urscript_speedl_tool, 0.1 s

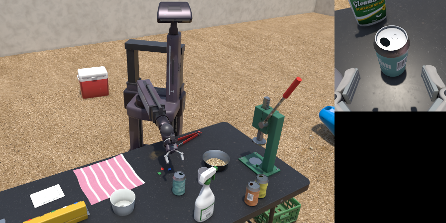R 54 1020 1301, 24 45 -86, -96 0 -27, 70. Camera 1160, 1 48 87, 100 -1 0

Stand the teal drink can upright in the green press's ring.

speedl(in_tool([-0.090, 0.000, 0.044, 0.00, 0.00, 0.00]), a=5)
rq_move(1)
